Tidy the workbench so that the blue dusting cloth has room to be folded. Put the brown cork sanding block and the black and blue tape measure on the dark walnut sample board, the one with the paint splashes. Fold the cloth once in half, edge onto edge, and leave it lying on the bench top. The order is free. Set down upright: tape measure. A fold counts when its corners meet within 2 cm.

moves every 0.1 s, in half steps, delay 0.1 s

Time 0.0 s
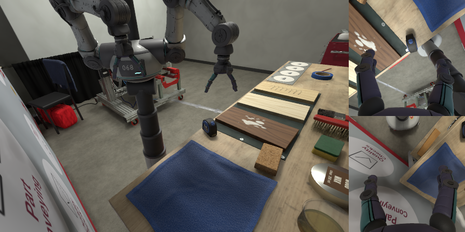C532 R461541380500600500600500501083t500450596i508549597m492549597e415487411 L537560382500600500400500499083t500550596i508451597m492451597e504485414

hold
R500504500 L500504500
R500516500e500518500 L500516500e500518500
R500532500e500536500 L500532500e499536502
R499546502e500544500 L500544500e500544500
R499552502e501542498 L500552500e503544495
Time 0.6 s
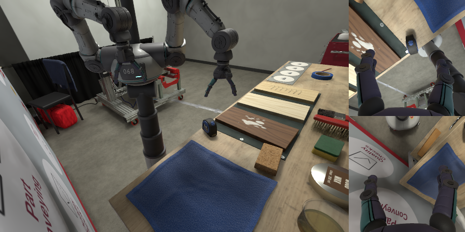C532 R461545380500600500600500501083t500450596i508549597m492549597e416491410 L537564382500600500400500499083t500550596i508451597m492451597e504489414

R500546500e501540498 L499546502e502542497
R500538500e500540500 L499540502e500538500
R500538500e500540500 L499538502e500540500
R500538500e500540500 L500538500e500540500
R500532500e499538502 L500532500e498538503
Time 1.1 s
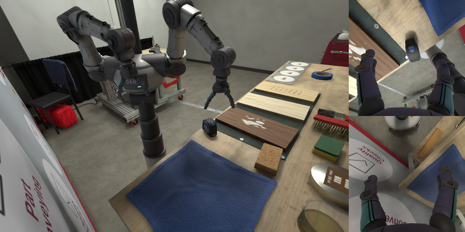C532 R461559380500600500600500501083t500450596i508549597m492549597e416503410 L537578382500600500400500499083t500550596i508451597m492451597e504501413

R499520502e498532503 L500520500e497530505
hold
hold
hold
hold
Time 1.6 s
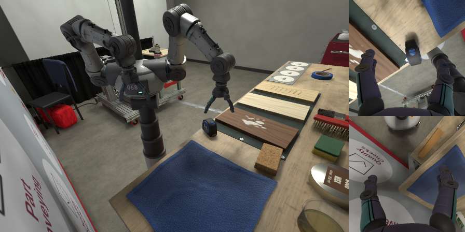C532 R461562380500600500600500501083t500450596i508549597m492549597e415509411 L537581382500600500400500499083t500550596i508451597m492451597e504507414

hold
R481500504 L495504508500494500500t500497500i500503500m500503500
R460500508 L490510515500486500500t500493500i500507500m500507500
R436500512 L485514524500478500500t500490500i500510500m500510500
R415500515 L481520530500470500500t500489500i500511500m500511500
R406500518 L480522532500468500500t500490500i500510500m500510500
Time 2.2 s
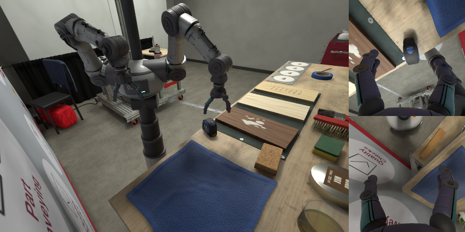C532 R453562382500600500600500501083t500450596i508549597m492549597e408507413 L535583385500600500401500489075t500544596i508457597m492457597e502506414

R403500519e409502525 L480520532500470500500t500493500i500504500m500504500
R401500518e395522516 L484516525500476500500i500504500m500504500
R401500518e388538512 L490510515500484500500t500498501i500506500m500506500
R407500517e394552511 L496504507500492500500t500505500i500501500m500501500
R415498515e404560513 Lt500502500i500501500m500501500
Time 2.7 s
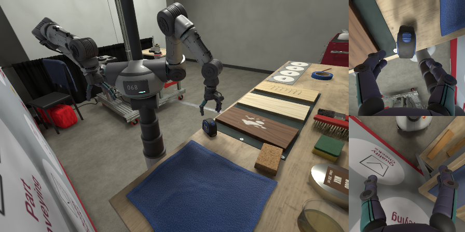C532 R425562387500600500600500501083t500450596i508549597m492549597e381510419 L531588392500600500406500465055t500534597i508467597m492467597e499506415

R433498512e430552513 Lt500499499i500500499m500500499
R454500509e454538509 Lt500486499i500510499m500510499
R476500504e478522505 Lt500498500i500499500m500499500
Lt500500499i500498500m500498500
hold
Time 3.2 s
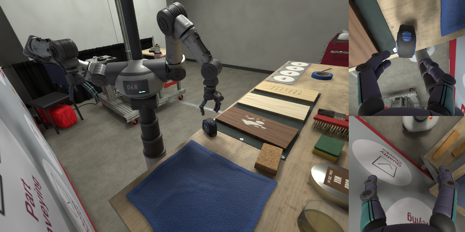C532 R410562389500600500600500501083t500450596i508549597m492549597e364522421 L531588393500600500407500464046t500530596i508472596m492472596e498506415

Lt500502500
L499502502t500501500
L499514502
L500528500500498500500
L500542500
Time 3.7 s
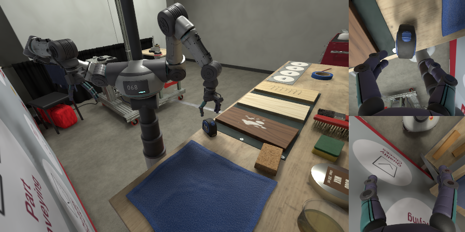C532 R409562389500600500600500501083t500450596i508549597m492549597e364522422 L530590393500600500407500464053t500533596i508468597m492468597e499506415

L500552500500496500500
L500554500
L499552502500496500500
L499544502
L500530500
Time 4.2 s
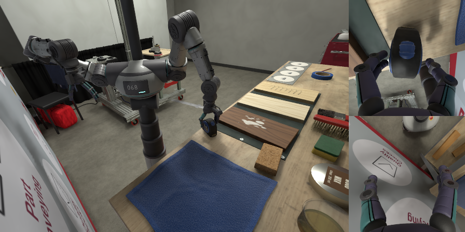C532 R410562389500600500600500501083t500450596i508549597m492549597e364522421 L530604393500600500408500461053t500533596i508468597m492468597e508512408

L500514500
L500504500
hold
Lt500498500i500502500m500502500
Lt500495500i500506500m500506500
Lt500495500
Li500505500m500505500
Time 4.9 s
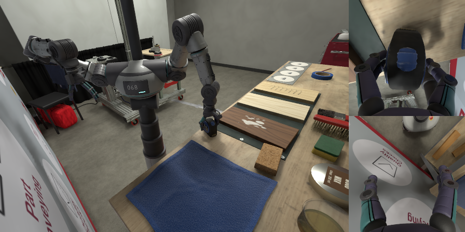C532 R410562389500600500600500501083t500450596i508549597m492549597e364522421 L530607393500600500408500461052t500532596i508469596m492469596e511514406

Lt500498500i500505500m500505500
Lt500498500i500505500m500505500
Lt500496500i500505500m500505500
Lt500495500i500505500m500505500
Lt500495500i500505500m500505500
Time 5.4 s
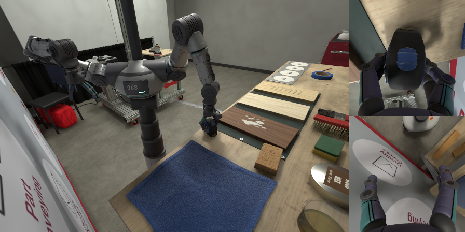C532 R410562389500600500600500501083t500450596i508549597m492549597e364522421 L530607393500600500408500461038t500527596i508477597m492477597e511514406

Lt500495500i500505500m500505500
Lt500495500i500505500m500505500
Lt500497500i500505500m500502500
Lt500493498i500505499m500505499
Lt500484495i500511497m500511497
L500498500t500478491i500515494m500516494
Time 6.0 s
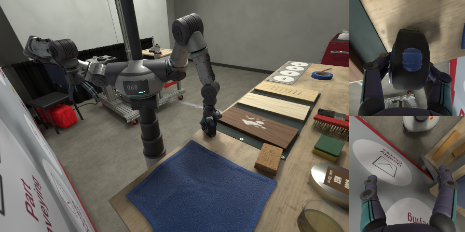C532 R410562389500600500600500501083t500450596i508549597m492549597e364522421 L530607393500600500408500461028t500522596i508482597m492481597e511514406

L502488501t500479492
L502476501t500479492i500517494m500517494
L499464502
L499456502
L500460500
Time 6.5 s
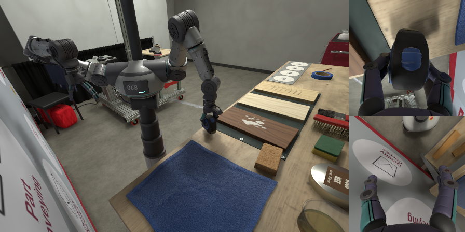C532 R410562389500600500600500501083t500450596i508549597m492549597e364522421 L530602393500600500408500460026t500520596i508482597m492482596e508512408

L500472500
L500486500
hold
hold
L515498507500506500500
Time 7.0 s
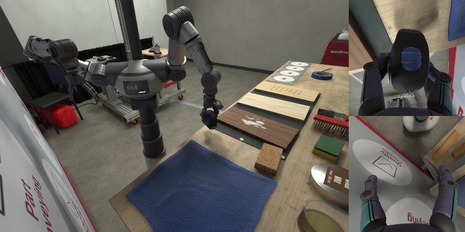C532 R410562389500600500600500501083t500450596i508549597m492549597e364522421 L530597393500600500408500461026t500520596i508482597m492482596e503509411

L531496515500514500500
L549496524500524500500
L563496531500532500500
L571496533500534500500
L575496535500536500500
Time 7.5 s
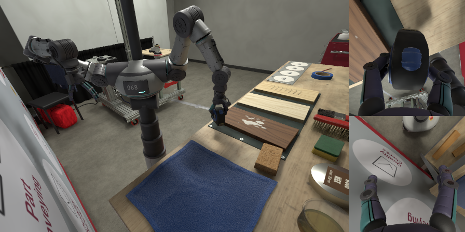C532 R410562389500600500600500501083t500450596i508549597m492549597e364522421 L543596399500600500402500480026t500520596i508482597m492482596e512509414

L574496537498536499500
L574496537498536499500
L574496537500536500500
L572498536500534500500
L562508530500530500500e540522511
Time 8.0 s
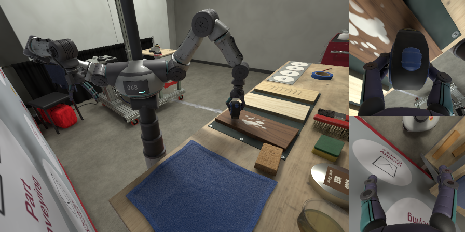C532 R410562389500600500600500501083t500450596i508549597m492549597e364522421 L563596409500600500401500515026t500520596i508482597m492482596e528511423

L545518522501524498500e531524496
L524524510501512498500e523522491
L507528504t500484495i500513496m500513496e515518491
L499518502t500494499i500504499m500504499e509510494
Lt500501500i500499500m500499500
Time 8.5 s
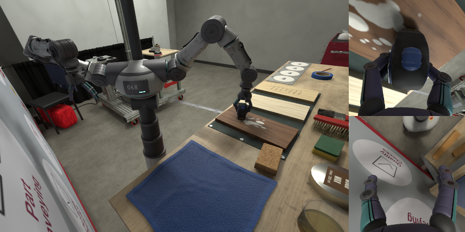C532 R410562389500600500600500501083t500450596i508549597m492549597e364522421 L572602413500600500404500528026t500520596i508482597m492482596e537517424

hold
Lt500501500
Lt500501500i500499500m500499500
Lt500503500i500497500m500497500
L500500500t500507500i500492500m500492500
Lt500510500i500489500m500490500
Lt500507500i500491500
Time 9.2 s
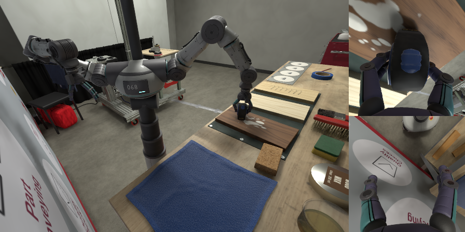C532 R410562389500600500600500501083t500450596i508549597m492549597e364522421 L572602413500600500404500528038t500526596i508476597m492476597e537517423

Li500495500
hold
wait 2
L500482500
L500460500
L500436496500502500500e466472502
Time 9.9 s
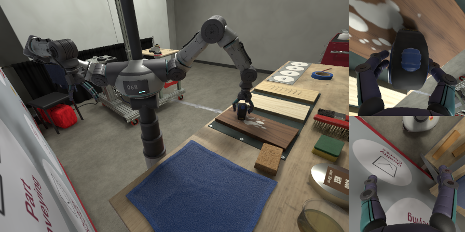C532 R410562389500600500600500501083t500450596i508549597m492549597e364522421 L572602413500600500404500528050t500531596i508470597m492470597e536516423

L500424486497502501500t500501500i500498500m500498500e456472491
L503446454487506501500t500505500i500495500m500495500e472488487
L504478422480510502500t500508500i500492500m500492500e500506488
L507502410480512502500t500511500i500490500m500489500
L508514405478512501500t500509500i500491500m500491500
